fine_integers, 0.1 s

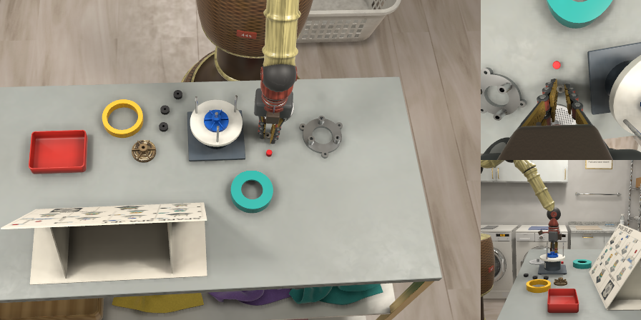R 554 106 22, 0 0 -100, 9 -100 0, 16. Base. Camera 1419 79 1522, -46 -2 -89, -14 99 5
55428,10644,2217,-31384,-1378,54,1571,0,0,0

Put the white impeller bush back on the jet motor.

55413,10586,2635,-31374,-1375,36,955,3,-2,0
